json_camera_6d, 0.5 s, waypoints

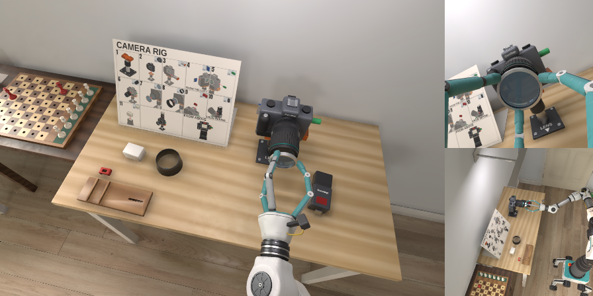R 155 36 640, 20 -82 53, 51 55 66, 63, tips 0 -36 198, 33 20 199, -33 20 199. Base. Camera 767, 2 -53 -85
{"arm": {"position": [0.155, 0.036, 0.640], "rotation": [0.835, -0.138, -0.533, 0.511, 0.553, 0.658], "gripper": 0.063, "thumb": [0.000, -0.036, 0.198], "index": [0.033, 0.020, 0.199], "middle": [-0.033, 0.020, 0.199]}, "base": [0.000, 0.000, 0.000]}

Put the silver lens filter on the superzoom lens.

{"arm": {"position": [0.156, 0.025, 0.646], "rotation": [0.835, -0.137, -0.533, 0.511, 0.552, 0.659], "gripper": 0.049, "thumb": [0.000, -0.014, 0.193], "index": [0.001, 0.002, 0.188], "middle": [-0.001, 0.002, 0.189]}, "base": [-0.001, 0.000, 0.000]}
